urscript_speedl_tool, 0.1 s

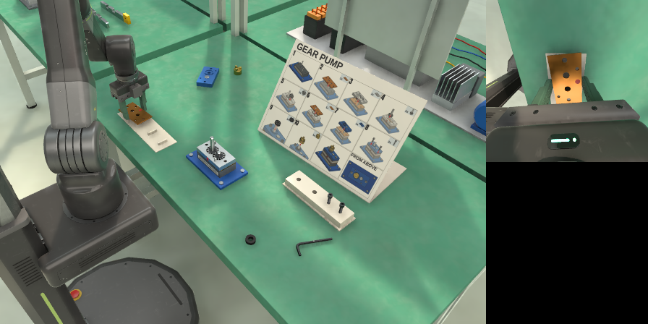R -344 853 1112, 0 100 0, 71 0 71, 58. Base. Camera 879, 1 70 72, 100 -1 0

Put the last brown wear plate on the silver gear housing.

speedl(in_tool([-0.106, 0.000, -0.102, 0.00, -0.01, -0.92]), a=5)
rq_move(148)
set_base([0.000, 0.000, 0.00])
